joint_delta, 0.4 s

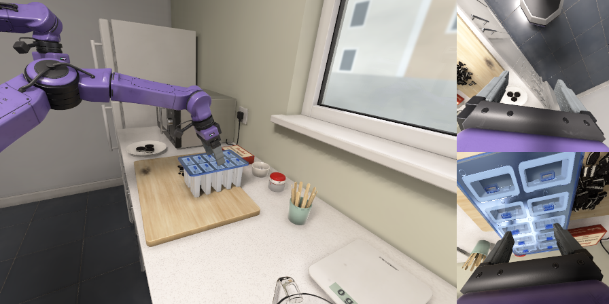R joints 118 -6 -62 68 77 -70 12, 608 -541 137, 25 -24 -94, 71 70 0, 82. L joints 150 -10 37 57 27 -113 74, 502 -16 319, 0 0 -100, 0 100 0, 94. Torso joints 745. Camera -39 -757 442, 89 23 -39, 28 -96 6

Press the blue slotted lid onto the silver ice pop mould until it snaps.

R497500502502501506495490 L499499500498500499501500
